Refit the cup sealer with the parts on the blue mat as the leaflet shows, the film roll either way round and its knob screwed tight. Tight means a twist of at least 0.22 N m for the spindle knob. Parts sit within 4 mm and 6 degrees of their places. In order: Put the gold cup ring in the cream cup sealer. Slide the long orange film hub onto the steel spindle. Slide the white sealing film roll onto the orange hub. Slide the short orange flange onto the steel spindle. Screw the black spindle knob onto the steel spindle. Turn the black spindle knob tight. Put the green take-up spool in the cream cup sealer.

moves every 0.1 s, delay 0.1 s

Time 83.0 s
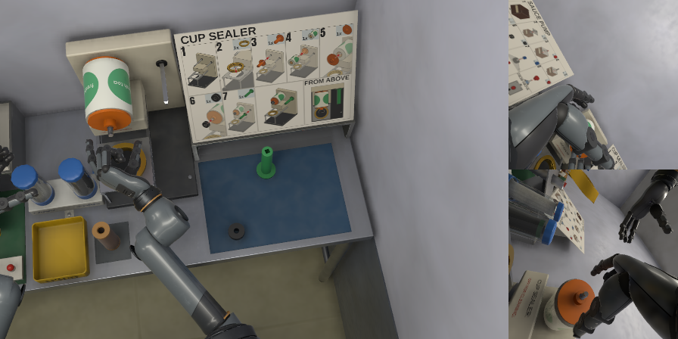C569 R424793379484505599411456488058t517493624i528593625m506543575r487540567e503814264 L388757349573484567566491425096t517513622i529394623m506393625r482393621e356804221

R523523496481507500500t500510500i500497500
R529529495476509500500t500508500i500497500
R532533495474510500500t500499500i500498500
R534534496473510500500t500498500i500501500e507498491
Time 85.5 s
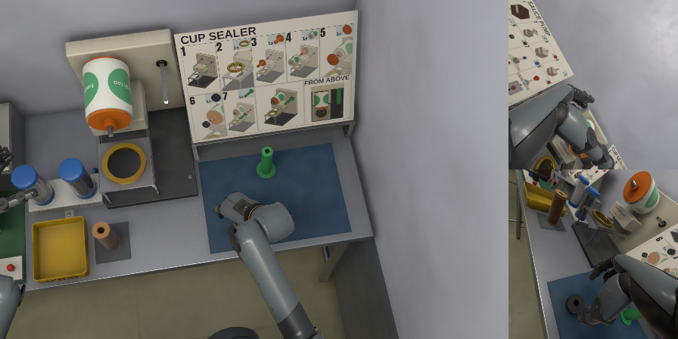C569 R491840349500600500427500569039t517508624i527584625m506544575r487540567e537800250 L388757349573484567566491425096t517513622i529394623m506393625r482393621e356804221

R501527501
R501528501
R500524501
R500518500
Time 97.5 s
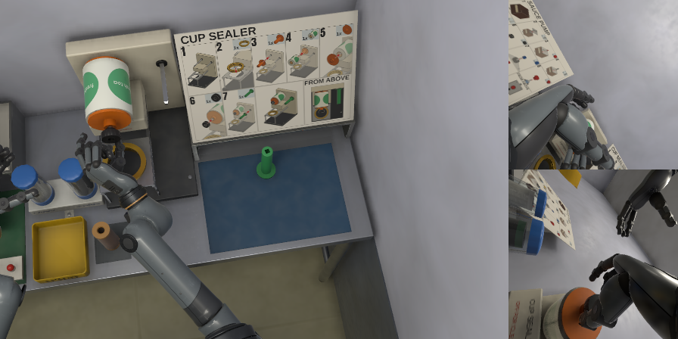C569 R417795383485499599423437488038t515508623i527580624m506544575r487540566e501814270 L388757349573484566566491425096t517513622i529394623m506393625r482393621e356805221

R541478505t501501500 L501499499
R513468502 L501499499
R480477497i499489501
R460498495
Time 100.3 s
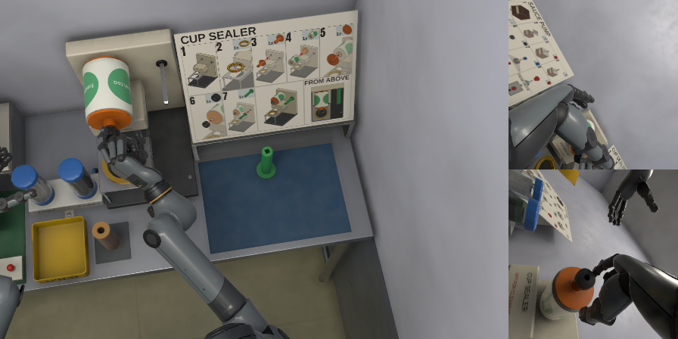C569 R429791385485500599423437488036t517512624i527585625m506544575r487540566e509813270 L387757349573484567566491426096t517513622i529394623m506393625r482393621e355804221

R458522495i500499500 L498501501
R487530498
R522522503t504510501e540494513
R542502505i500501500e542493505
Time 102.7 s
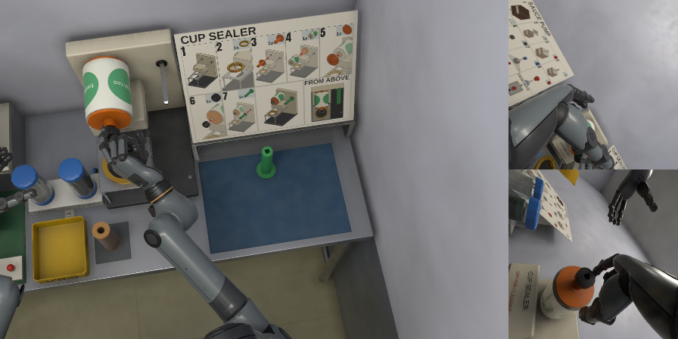C569 R431791386485499599423437488037t517512624i527587625m506544575r487540566e512812270 L387757349573484567566491426096t517513622i529394623m506393625r482393621e355804221

hold
R499501501
R498500500
R483494498
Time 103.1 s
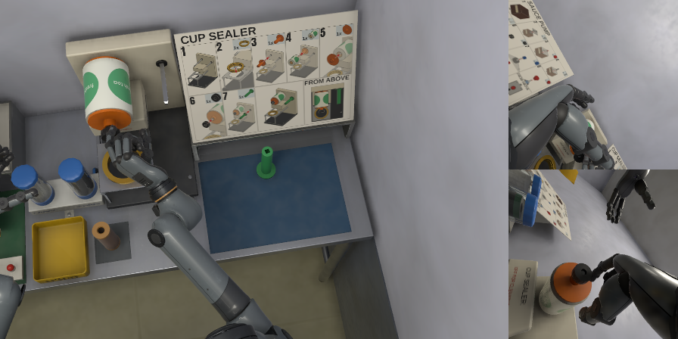C569 R433791386485499599424437488034t517512624i527579625m506544575r487540566e513812270 L388757349573484567566491425096t517513622i529394623m506393625r482393621e355804221

R464488496i500499500
R454501495i500501500
R457521494i500503500
R487529497e514498512
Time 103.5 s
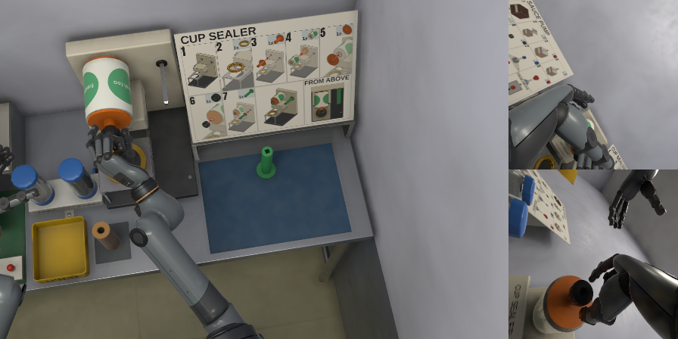C569 R421789385486499599423437488036t515509624i526578625m506544575r487540566e499815268 L388757349573484567566491425096t517513622i529394623m506393625r482393621e356805221

R522522502t504510500i500502500e541493513 L500500500
R543501506e542492505
R543478506t500501500e525495495
R514469502e489504489 L501500500
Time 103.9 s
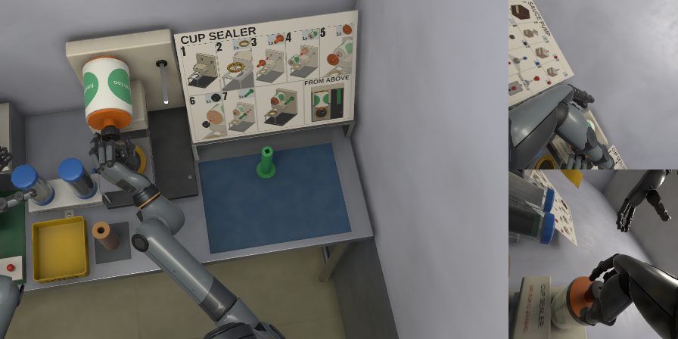C569 R424797385485500599423437488036t517512623i527584625m506544575r487540566e509813272 L387757349573484567566491425096t517513622i529394623m506393625r482393621e355804221

R480477497i499489500e458509487
R460498495e458506495 L501500501
R458522495i500499500e479501505 L499500500
R486530498i500501500e513498512
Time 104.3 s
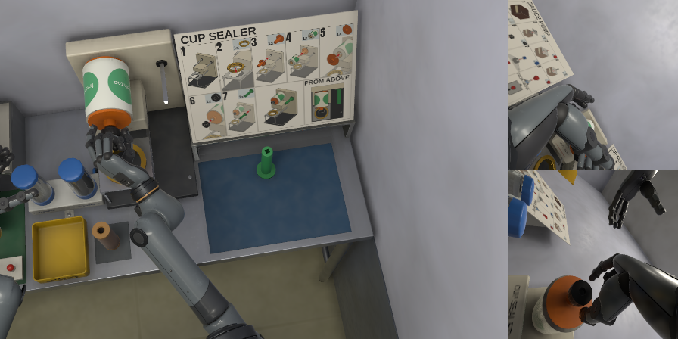C569 R421789385485499599423437488036t515510623i527580625m506544575r487540566e499815268 L388757349573484567566491425096t517513622i529394623m506393625r482393621e356805221

R521523503t505510501e540494513
R542502506t502504500e541493505 L499500500
R541478505t501501500e525495495 L501499499
R514468502t500499500 L501499499
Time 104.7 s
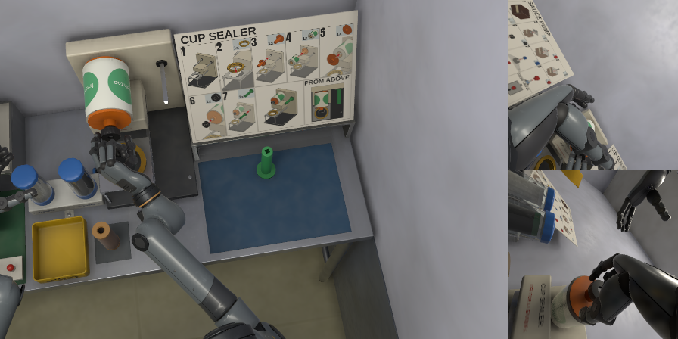C569 R425797385485500599423437488036t517512624i527585625m506544575r487540566e509813272 L387757349573484567566491425096t517513622i529394623m506393625r482393621e355805221

R480477497i499489500
R459499495
R458522495i500499500 L498501501
R488526498
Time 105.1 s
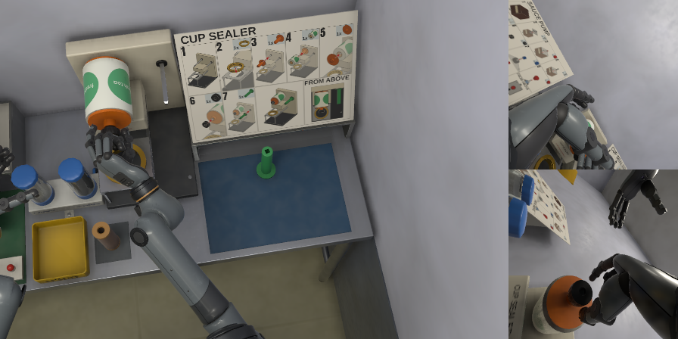C569 R421789385485499599423437488037t515509623i527580625m506544575r487540566e499815268 L388757349573484567566491425096t517513622i529394623m506393625r482393621e356804221

R525514503t504510501
R543498505t501505500i500501500
R539483504t500501500 L502499499
R510480502
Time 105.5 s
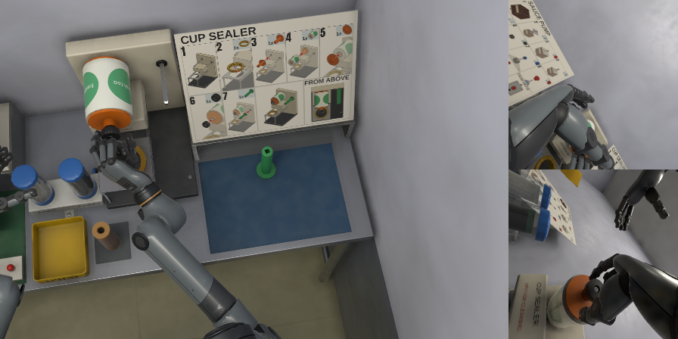C569 R425795385485500599423437488036t517512624i527586625m506544575r487540566e508813271 L387757349573484567566491425096t517513622i529394623m506393625r482393621e355804221

R475490497i499491501 L500500500
R457503495
R461516495i500499500e478502503
R492518498e509499508
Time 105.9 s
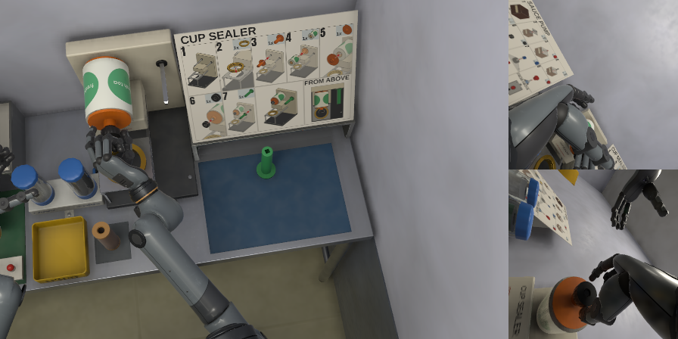C569 R420791385485499599423437488037t516508624i527580625m506544575r487540566e499815269 L388757349573484567566491425096t517513622i529394623m506393625r482393621e356805221

R527510503t502508500e535495508
R544497505i500501500e539493503
R539484505t500501500e525495497
R508481502t500499500e493502494
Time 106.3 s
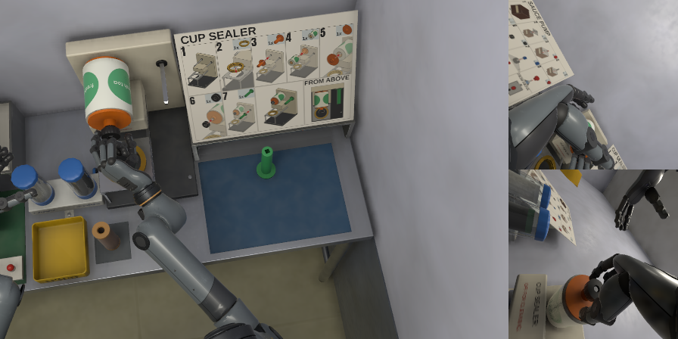C569 R425795385485500599423437488036t517512623i527586625m506544575r487540566e509813271 L388757349573484567566491425096t517513622i529394623m506393625r482393621e355804221

R474489497i499490500e464507492
R458502495e461506497
R462516495i500499500e478502503
R492519498i500501500e508499507
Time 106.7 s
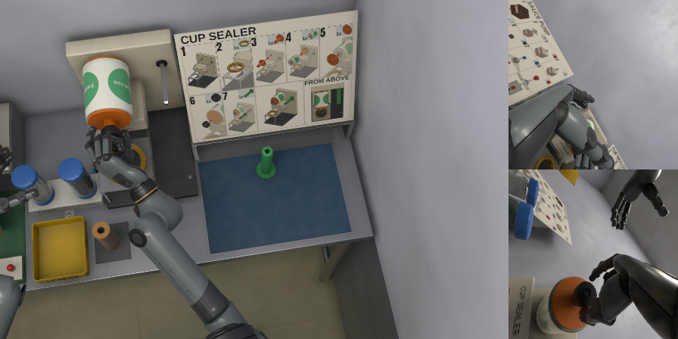C569 R420791385485499599423437488037t516508623i527580625m506544575r487540566e500815269 L388757349573484567566491425096t517513622i529394623m506393625r482393621e356805221

R526511502t502508500e534495507
R543497505e538494502 L501499499
R539483505t500501500e525495497
R510480503e493502494 L501500500
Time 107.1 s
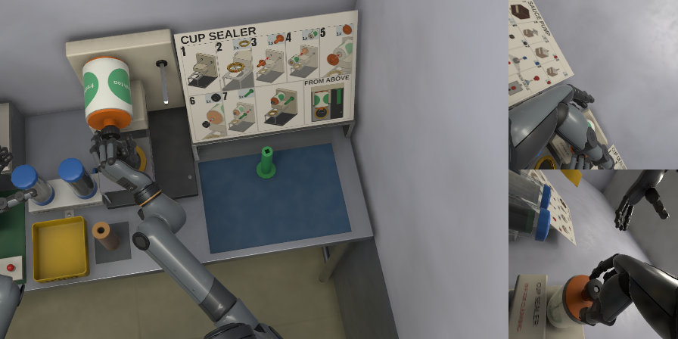C569 R425796385484500599423437488037t517512623i527586625m506544575r487540566e508813271 L387757349573484567566491425096t517513622i529394623m506393625r482393621e355805221

R475490498i499491500e464507492
R458503495i500494500e460506497
R461516495i500499500e477502503
R491518498i500501500e508498507
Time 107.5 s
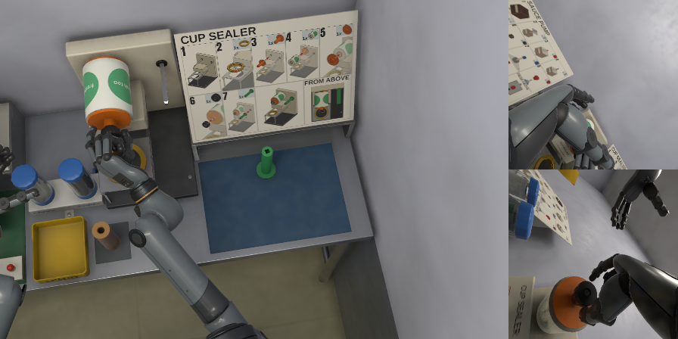C569 R420791385485499599423437488037t516509623i527580625m506544575r487540566e500815269 L388757349573484567566491425096t517513622i529394623m506393625r482393621e356805221

R526510502t502507500e534495507
R543497505t501503500e539494502 L501499499
R539484505e525495497
R510479503e493502494
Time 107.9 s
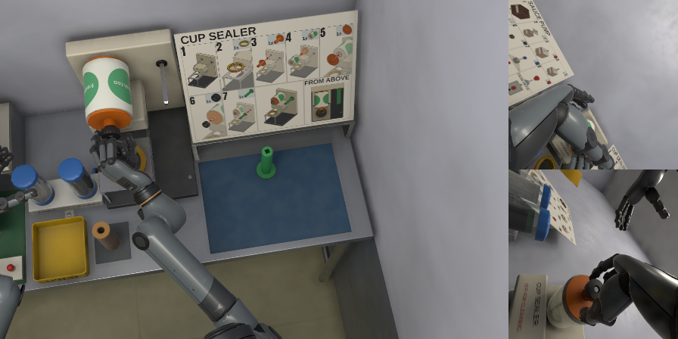C569 R425796385485500599423437488037t517512623i527586625m506544575r487540566e508813271 L388757349573484567566491425096t517513622i529394623m506393625r482393621e356805221

R475489498i499491500e464507492
R458503495t500499500e461506497
R461516495i500499500e477502503
R488513497t502503500i500501500e500500504
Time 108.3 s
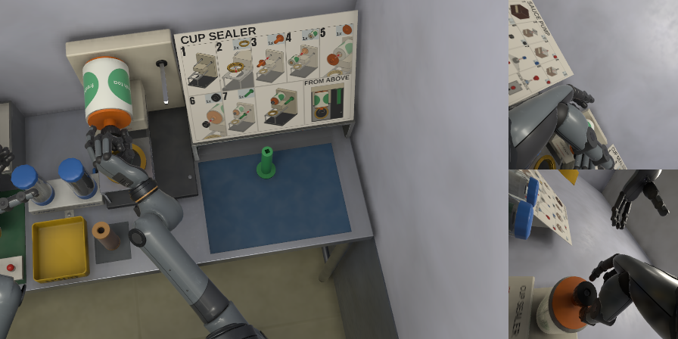C569 R420790386486499599423437488037t515508623i527580625m506544575r487540566e500815269 L388757349573484567566491425096t517513622i529394623m506393625r482393621e356805221

R518499501t502508500e518498502 L501500500
R524494502t500506500e519498500 L501499499
R512497501t500503500e509499501
Rt500500501e502500500 L500500500
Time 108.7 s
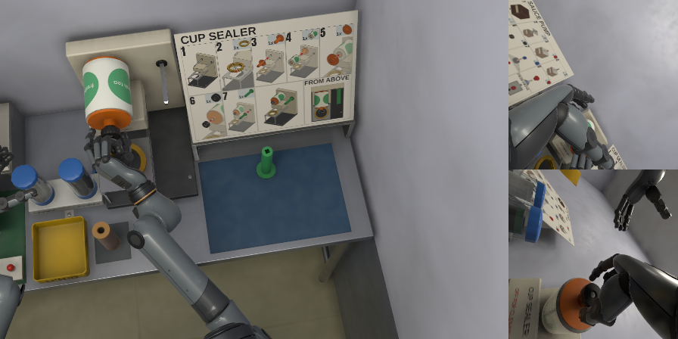C569 R422793385485499599423437488034t517512623i527581625m506544575r487540566e503814270 L388757349573484566566491425096t517513622i529394623m506393625r482393621e355805221

R499500501t500499500
Rt500501500i500498500
Rt500504500i500495500
Rt500505500
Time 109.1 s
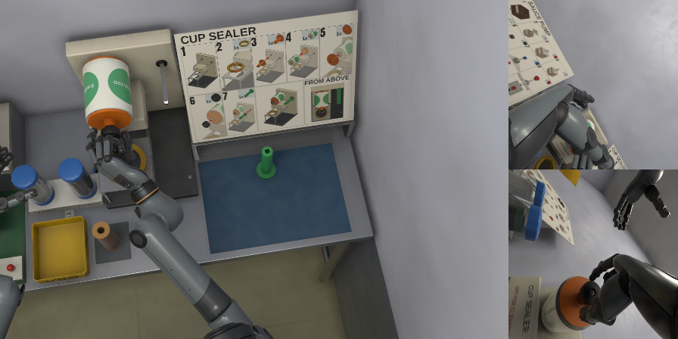C569 R422793386485500599423437488033t517512623i527581625m506544575r487540566e504814270 L387757349573484567566491425096t517513622i529394623m506393625r482393621e356805221

Ri500495500
Rt500504500i500496500
Ri500496500
Rt500504500i500496500
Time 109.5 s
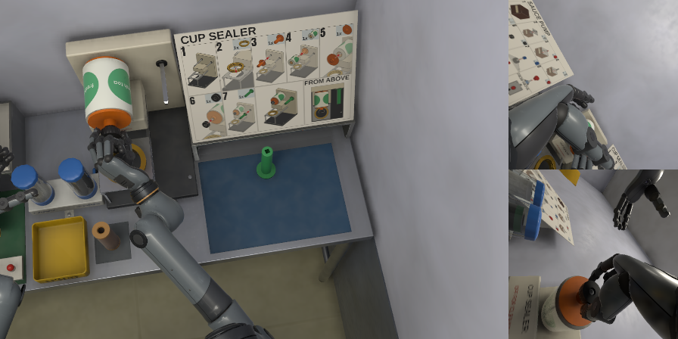C569 R422793386485499599423437488025t517517624i526574625m506544575r487540566e503814270 L388757349573484567566491425096t517513622i529394623m506393625r482393621e356805221

Rt500499500i500496500
Rt500503500i500497500
Rt501516497i499486496m500500498r500501498
Rt502528493i498475492m500500497r500500497
Rt503532490i498471489m500500497r500500497
Rm500500497r500500497
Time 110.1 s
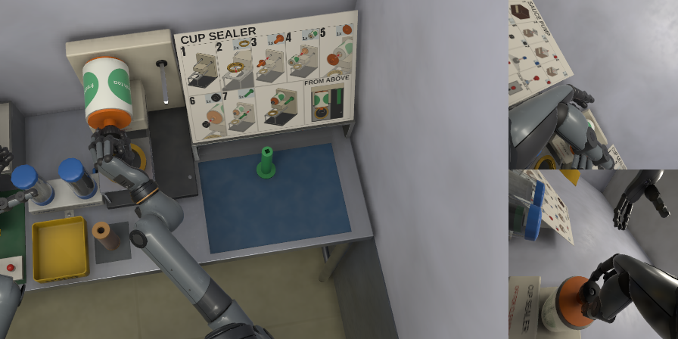C569 R422793386485500599423437488021t517520623i526571624m506544573r487540565e503814270 L388757349573484567566491425096t517513622i529394623m506393625r482393621e356805221

R500500500499500506500t504532490i497469488m500500497r500500497
R501500500498500514500m500500497r500500497
R501500500497500517500m500500497r500500497
R502500500497501518500e505498509
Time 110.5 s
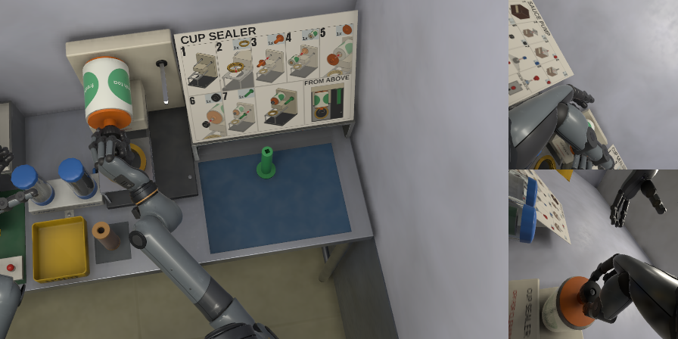C569 R422793386485500599430429489020t513521623i526570624m506544569r487540561e505814272 L388757349573484567566491425096t517513622i529394623m506393625r482393621e356805221

R502500500497501519500t509532490m500500497r500501498
R502500500497500519500
R502500500497500519500t511532490m500500497r500501498
R502500500497501519500
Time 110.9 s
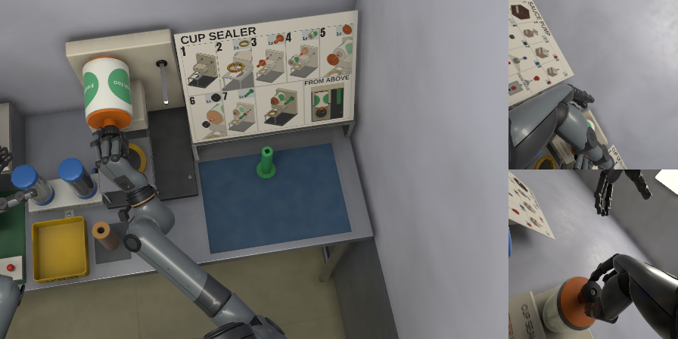C569 R422793386485500599452413493019t511522623i526570624m506544566r487541558e506813276 L387757349573484567566491426096t517513622i529394623m506393625r482393621e355805221

R502500500498501515500
R502500500499500510500t512532490m500501499r500501499
R502500500499500507500
R502500500499501507500
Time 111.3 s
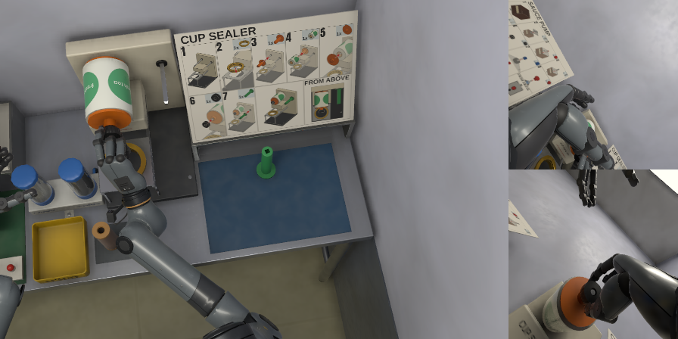C569 R422793386485500599471404495019t512522623i526570624m506545564r487542556e503813277 L387757349573484567566491426096t517513622i529394623m506393625r482393621e356805221

R502501500499501507500
R502501500499500507500
R502501500498500507500t512532490
R502501500498500507500
